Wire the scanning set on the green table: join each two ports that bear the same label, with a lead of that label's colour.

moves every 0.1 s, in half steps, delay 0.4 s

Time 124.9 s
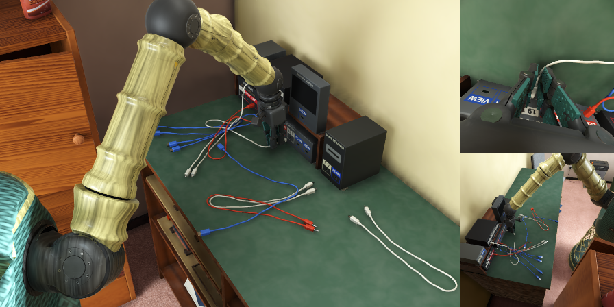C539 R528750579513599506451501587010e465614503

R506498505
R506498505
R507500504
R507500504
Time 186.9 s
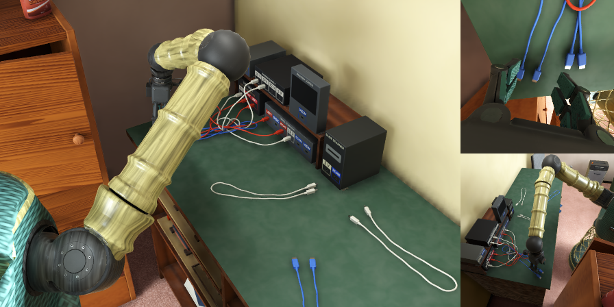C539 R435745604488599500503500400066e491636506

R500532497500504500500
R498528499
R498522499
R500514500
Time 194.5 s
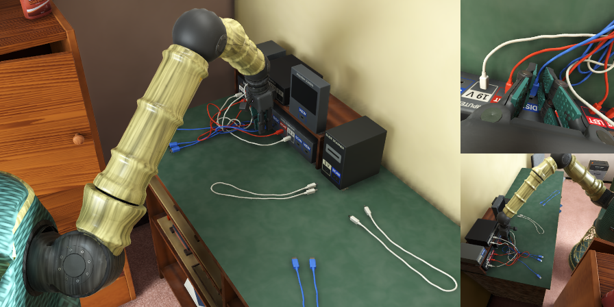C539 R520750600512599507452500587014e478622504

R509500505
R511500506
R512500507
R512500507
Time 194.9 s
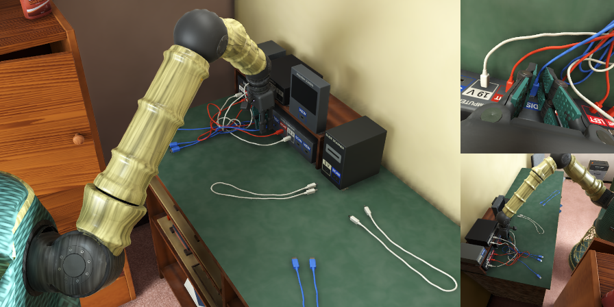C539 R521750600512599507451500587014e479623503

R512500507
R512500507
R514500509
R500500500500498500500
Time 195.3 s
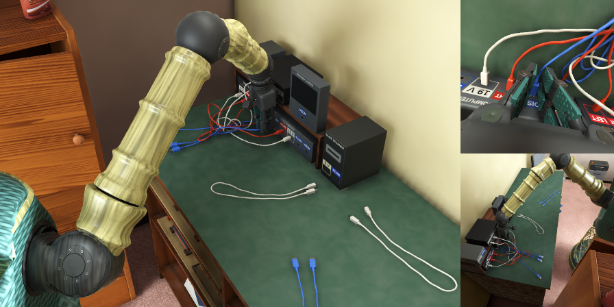C539 R522749600511599506452500587014e480624504

hold
R499500502500500500500
hold
R500500500
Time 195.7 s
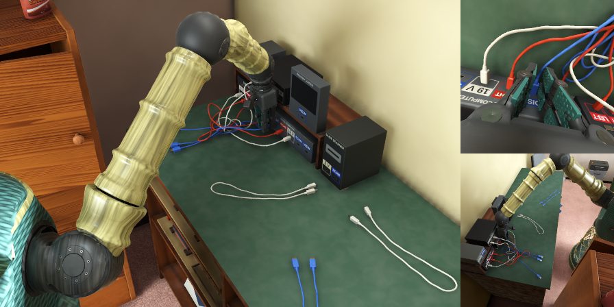C539 R523749601511599506452500588014e480625504

hold
hold
hold
hold
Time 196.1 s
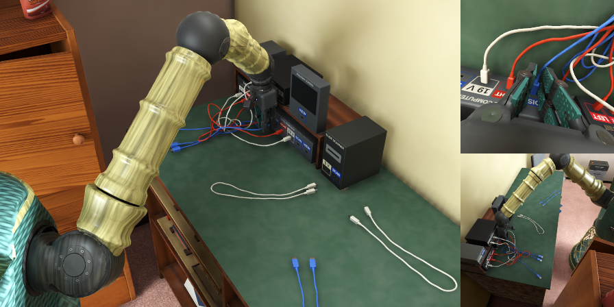C539 R523749601511599506452500588014e480624504

hold
R499500502500500500512
hold
hold
hold
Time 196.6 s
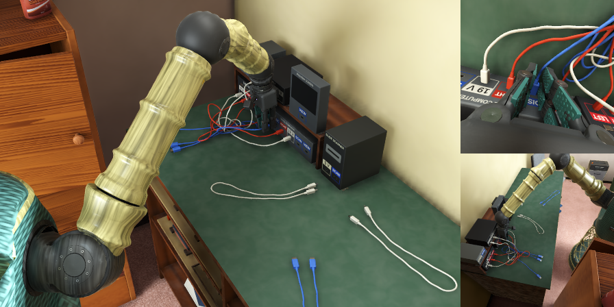C539 R523749601511599506452500587014e480624504

R494492495
R481476489500498500500
R461460481500494500500
R439452467500486500503
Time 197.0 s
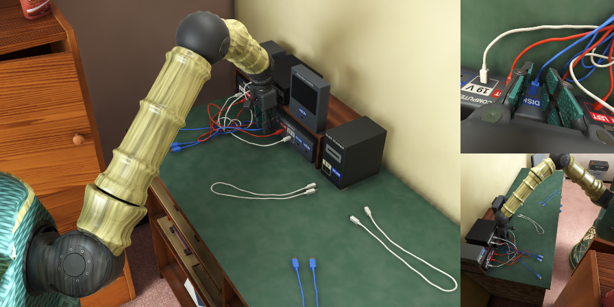C539 R523749601511599507452500588026e480624504

R430448462498476499522
R445436472498466499500
R463424488500458500522
R478412498499450502500e537478437
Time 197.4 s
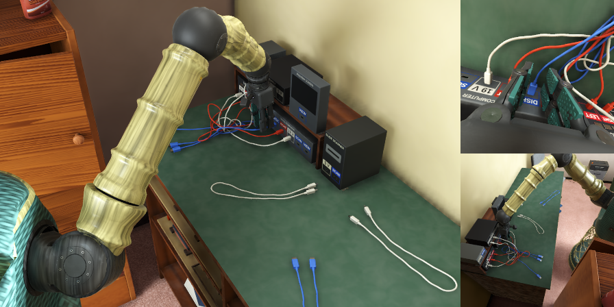C539 R519745599511599507450500586026e477619501

R476410506499442502500e543490442
R460424516500438500500e536498460
R441446527500436500500e529508480
R430470531500434500500e525514498
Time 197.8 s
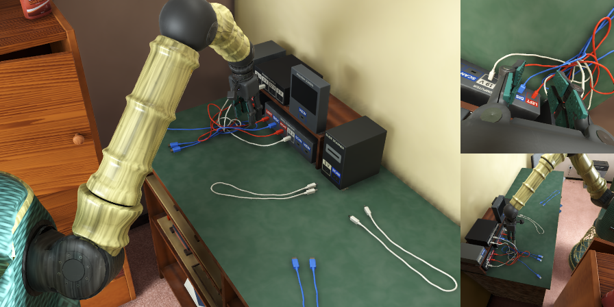C539 R507731593510599510430500572060e475609489

R427488528500434500500e525520508
R424496525500434500500e523524514
R423498524500434500500e520526517
R420500522500436500500e516526521
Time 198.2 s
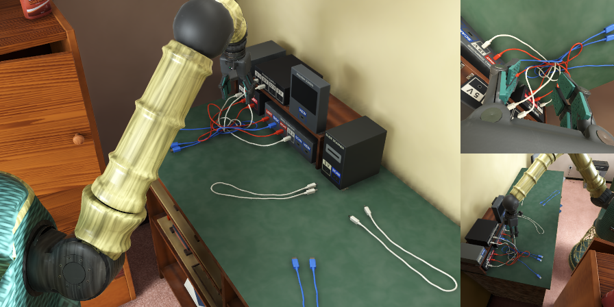C539 R498715596505599513405500532067e483607480

R418500520500436500500
R417500519500436500500
R417506519499436502500
R418518518499436502500
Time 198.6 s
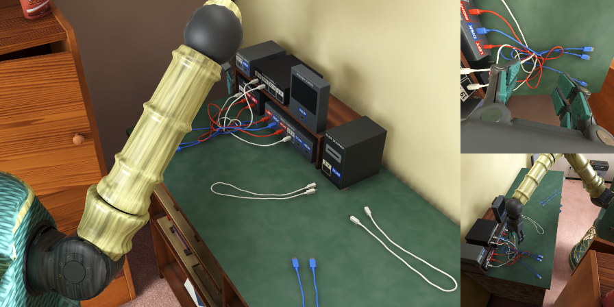C539 R481713602499599512402501481066e487612483

R423534517500438500500
R434554513502440501500e510544545
R447574511502440501500e516554547
R464588509500442500500e516560547
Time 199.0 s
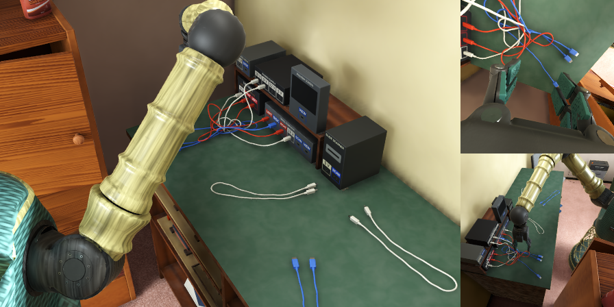C539 R463714607493599509423500437066e488617489

R467590509500446500500
R455578510502454501500
R447558511502464501500
R451536509500478500500
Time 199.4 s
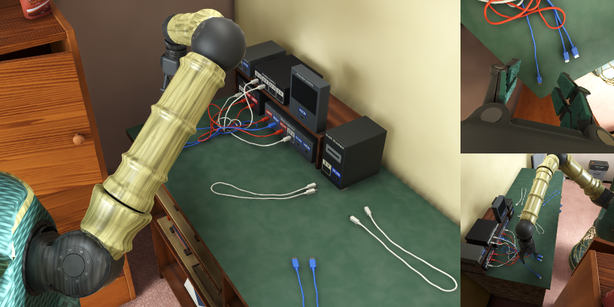C539 R448726610489599505461500408067e489626499

R465518507500488500500
R483506502
R496500499
hold
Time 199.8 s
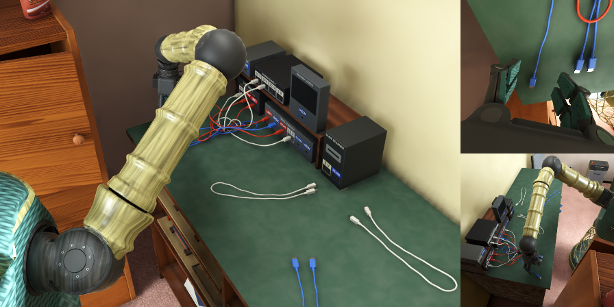C539 R439743612488599500496500400067e488637509

hold
hold
hold
R501500498
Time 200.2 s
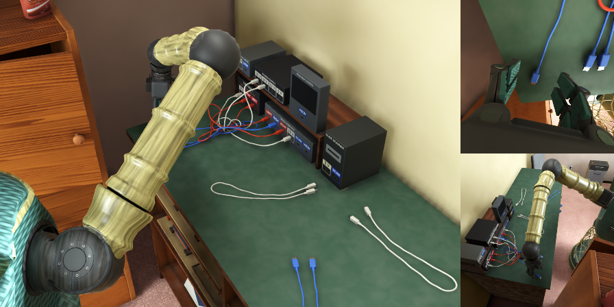C539 R434746613488599500501500400067e486638512

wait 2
R497520500501502496460
R496540499501504493460
R494548498499504494460
R496542499499504494476
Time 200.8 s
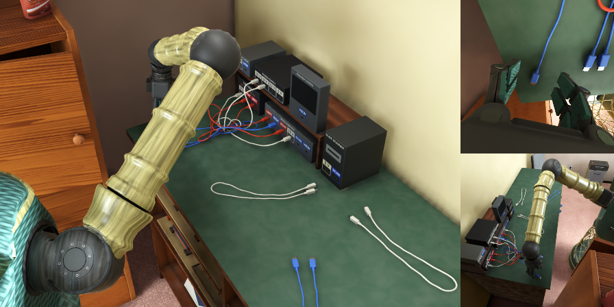C539 R434746613488599500501500400067e486638512

R500530500
R500518500e503512505
hold
hold
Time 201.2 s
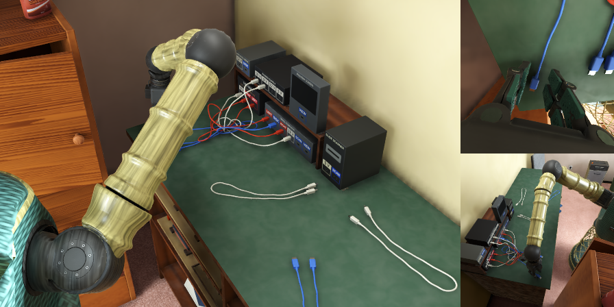C539 R434754613492600500499500400024e482640516

R500504500
R500504500500500500476
hold
hold
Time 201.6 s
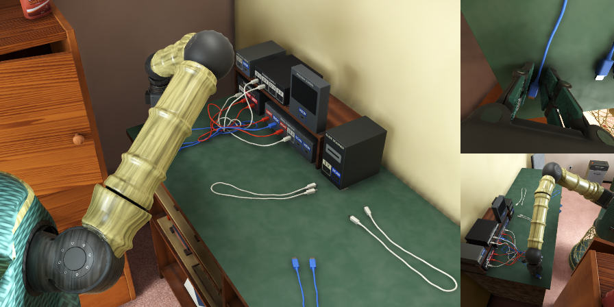C539 R434757613493600500498500400024e482641517

hold
hold
hold
R504480501500506500500
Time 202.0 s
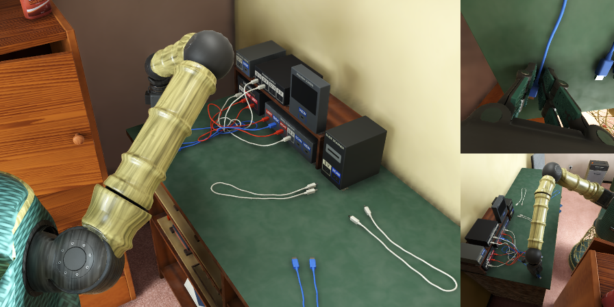C539 R434757613494600500498500400014e482641517

R509456505500514500500
R516432508502532501500
R525422510500552500500
R531428513499562502500
R536438517499568502500e483462480
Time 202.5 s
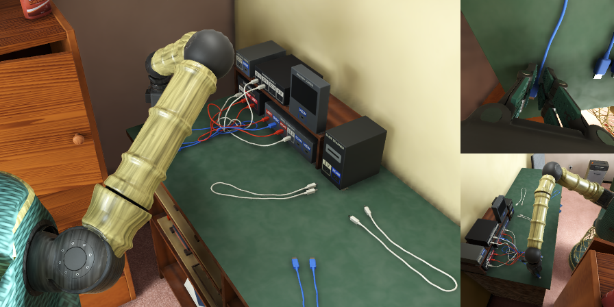C539 R435753613493600500493500400014e482639515

R540448520498568499500e480468486
R545454521498568499500
R546462523500570500500
R546466523500570500500
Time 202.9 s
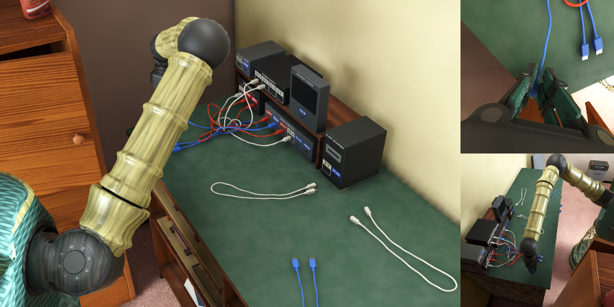C539 R440739616493600503456500410014e480631510

R549470522498568499500
R549472522500568497500
R549474522501570498500e472490505
R552476522500570500500
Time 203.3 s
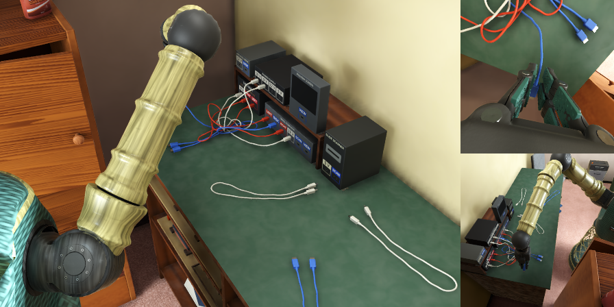C539 R451729621496600506416500446014e475625508

R556478523500570500500
R555480525500570500500
R554480526498568499500
R558482527498568499500
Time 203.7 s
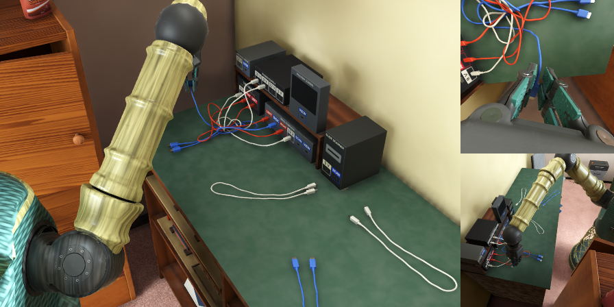C539 R462723626500600507400500497014e468621509

R565488531501568498500
R568498533501566498500e495536535
R566510534500558500500
R561524533500548500500
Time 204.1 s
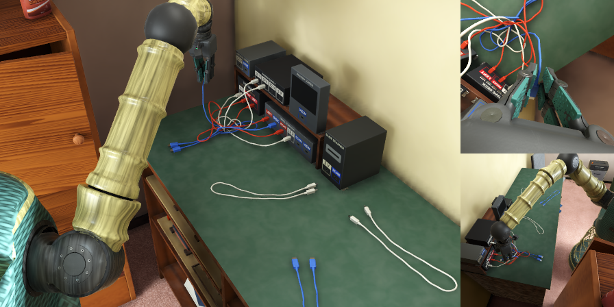C539 R474718631503600506412500548014e462622513

R549522525501528498500
R534514518501510498500
R516504508
R503500503
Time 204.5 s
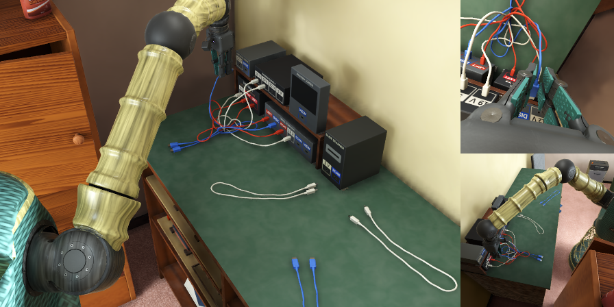C539 R489719639505600504444500583014e461630521

hold
hold
R500498500
R503498503
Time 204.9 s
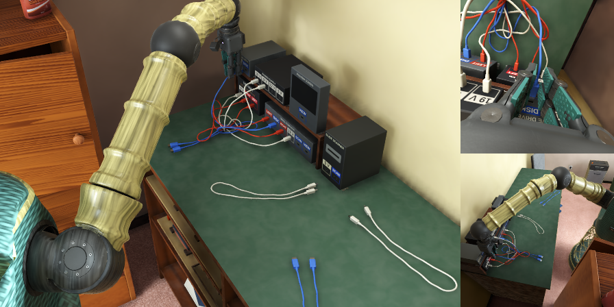C539 R495722642506600504452500588014e462638526

R503498505
R503500505
R506498505
R507498504
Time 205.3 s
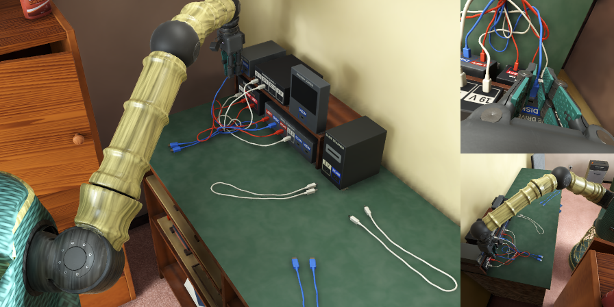C539 R496722642506600504452500587014e462639526

R507498504
R509500505
R511500506
R512500507
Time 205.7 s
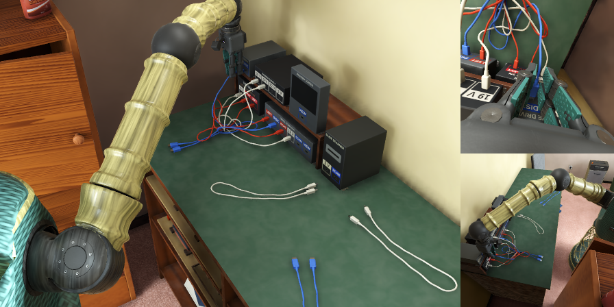C539 R497722643506600503452500587014e463640527

R514500509
R514500509
R514500509
R500500500501500498500
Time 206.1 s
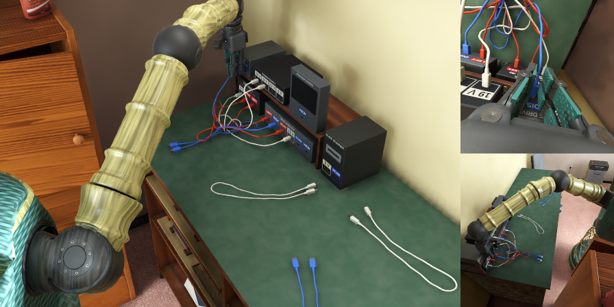C539 R498721644505600503452500588014e463642528

hold
hold
hold
hold
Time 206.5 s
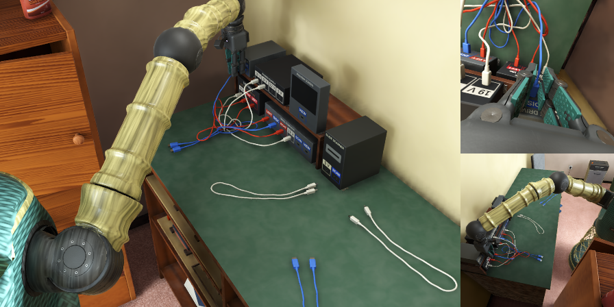C539 R499721644505600503452500588014e463643528

hold
R500500500
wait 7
R500500500500500500512
hold
hold
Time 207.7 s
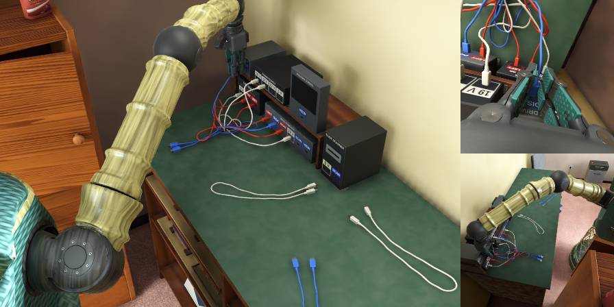C539 R499722644506600503452500588014e463643528

hold
R496496499
R488482493
R477464486501500498510
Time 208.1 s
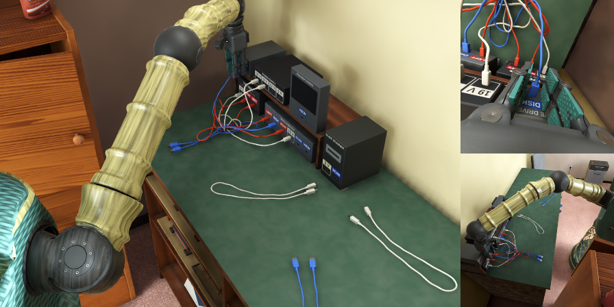C539 R499722644506600503452500588026e463643528

R453460472
R429466457500500500528
R444478443498500499500
R476488436498502499540
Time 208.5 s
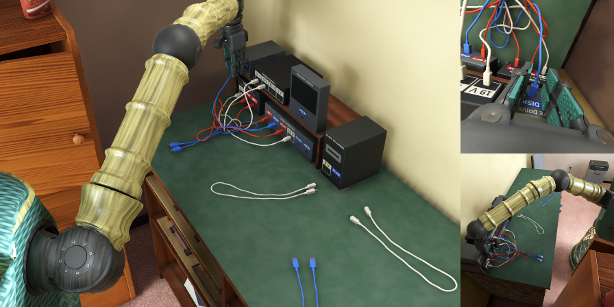C539 R496718643506600503452500588026e462639526

R517498423500502500500
R549502410500502500500
R561500402500502500500e541450425
R562500398500504500500e544454422
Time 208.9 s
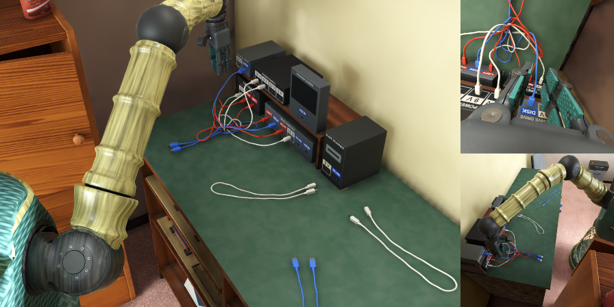C539 R486713633507600504452500588030e457626519

R562500398e537458424
R562498398498504499500e533462426
R564498397500504497500e531464425
R564498397500504497500e531468425
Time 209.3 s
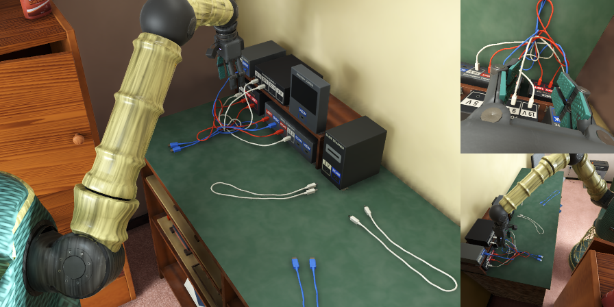C539 R496714613507600505454499589066e462613504

R563506399
R562516401498502499500
R562530403500504497500
R558542408500504497500
